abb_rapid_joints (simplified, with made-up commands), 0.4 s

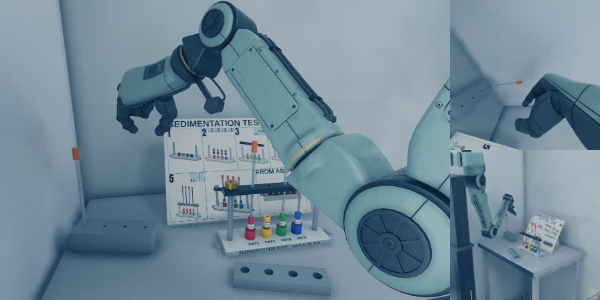R joints -14 13 117 20 -75 -67, 650 204 273, 65 -9 -75, 27 96 12, 18, tips 20 30 148, 20 82 150, 8 52 89, -14 48 80. Torso joints 789. Base. Camera 57 292 394, 88 -39 -27, -40 -92 2
MoveAbsJ [-14.0,12.9,116.8,19.9,-74.7,-67.4], v10, fine, tool0;
g_MoveTo 17.8;
Set_thumb [19.7,30.4,148.4];
Set_index [20.2,82.0,150.4];
Set_middle [8.1,52.4,89.1];
Set_ring [-13.7,48.0,79.8];
Set_torso [789.2];
Set_base [0.0,0.0,0.0];

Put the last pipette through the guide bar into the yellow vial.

MoveAbsJ [-19.1,19.0,107.4,21.8,-72.2,-69.8], v200, fine, tool0;
g_MoveTo 17.4;
Set_thumb [19.5,30.1,148.5];
Set_index [20.1,81.4,150.3];
Set_middle [8.1,52.6,89.2];
Set_ring [-13.7,48.0,79.9];
Set_base [-0.1,0.0,0.0];
